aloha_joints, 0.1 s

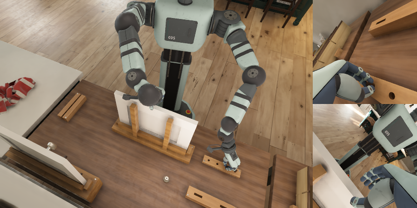R joints 117 -1 27 52 -25 -102 -122, 504 -61 338, 0 -1 -100, -98 18 0, 37, tips 12 15 104, 18 64 106, 4 64 105, -10 64 102. L joints 81 28 57 60 48 27 -8, 601 331 33, 0 0 -100, -71 -71 0, 2, tips 13 -30 103, 20 -45 105, 5 -45 105, -8 -34 50. Torso joints 815. Base. Camera 982 3 1007, -58 -6 -81, -16 99 4
[1.411, 0.497, 0.996, 1.056, 0.840, 0.469, -0.136, 0.03, 0.013, -0.030, 0.103, 0.020, -0.045, 0.105, 0.005, -0.045, 0.105, -0.008, -0.034, 0.050, 2.047, -0.025, 0.470, 0.910, -0.442, -1.783, -2.126, 0.46, 0.012, 0.015, 0.104, 0.018, 0.064, 0.106, 0.004, 0.064, 0.105, -0.010, 0.064, 0.102, 0.815, 0.000, 0.000, 0.000]

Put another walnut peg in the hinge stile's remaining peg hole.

[1.413, 0.498, 0.998, 1.063, 0.845, 0.472, -0.131, 0.00, 0.014, -0.037, 0.101, 0.018, -0.042, 0.104, 0.004, -0.041, 0.103, -0.008, -0.034, 0.049, 2.047, -0.025, 0.469, 0.911, -0.442, -1.783, -2.126, 0.46, 0.012, 0.014, 0.104, 0.018, 0.064, 0.105, 0.004, 0.064, 0.105, -0.010, 0.064, 0.102, 0.815, 0.000, 0.000, 0.000]
